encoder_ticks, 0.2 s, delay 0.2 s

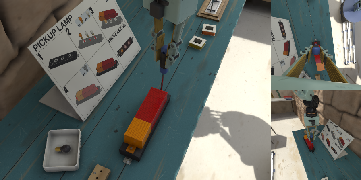R joints -27 49 85 -1 46 136, 827 401 206, 0 -1 -100, -95 32 -1, 32. Torso joints 243. Camera 623 1045 801, 28 -60 -75, -90 -43 0
1742,2611,3010,2040,2572,3599,32,243

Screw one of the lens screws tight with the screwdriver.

1744,2613,3011,2047,2567,3952,23,243
